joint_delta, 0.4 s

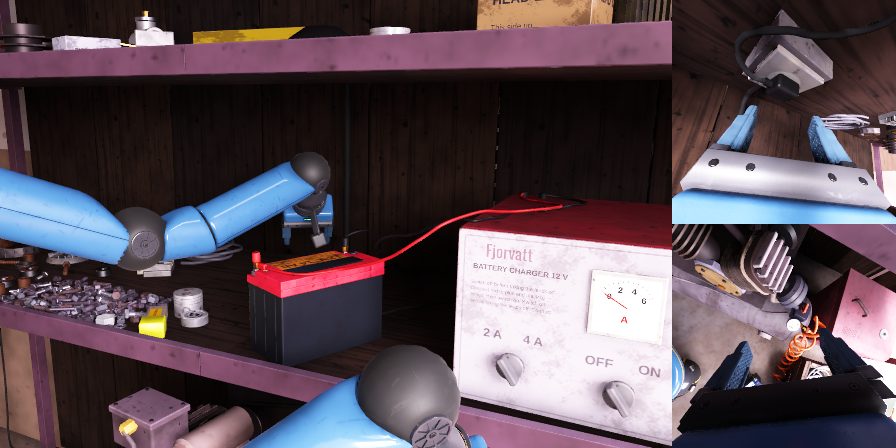R joints 8 31 91 20 -99 104, 671 -225 806, 40 28 -87, 90 -31 31, 94. L joints 14 59 52 -40 -86 56, 740 532 931, 17 71 -68, -97 24 0, 72. Torso joints 492. Camera 401 -655 1216, 32 93 -21, 95 -32 0

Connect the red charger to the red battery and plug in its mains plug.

L507388811579415281500
